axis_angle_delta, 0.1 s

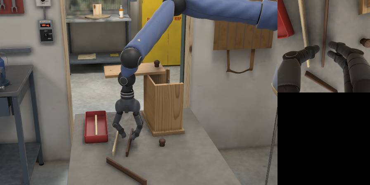R 834 45 64, -1 1 -100, -100 2 1, 22, tips 0 -23 177, 15 22 178, -15 22 179. Base. Camera 668 1509 797, 8 -94 -34, -100 -8 -1

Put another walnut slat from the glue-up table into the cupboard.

position: 0.0 0.0 -0.7; gripper: 2.2; thumb: 0.0 0.0 0.0; index: 0.0 0.0 0.0; middle: 0.0 0.0 0.0
base: 0.0 0.0 0.0
